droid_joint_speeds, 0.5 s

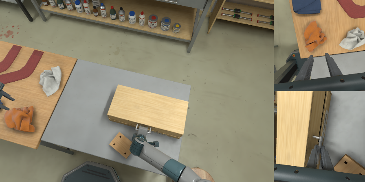R joints 56 63 -95 127 -155 65 -8, 516 -317 98, 49 0 -87, -87 1 -49, 12. L joints 90 77 -95 128 -93 87 -39, 439 414 286, 0 0 -100, 100 0 0, 44. Torso joints 854. Base. Camera 267 -339 1265, 39 10 -92, 25 -97 0

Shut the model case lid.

[-0.02, 0.00, 0.00, -0.03, 0.00, -0.04, -0.01, 0.93, 0.00, 0.00, 0.00, 0.00, 0.00, 0.00, 0.00, 0.66, 0.000, 0.000, 0.000, 0.000]
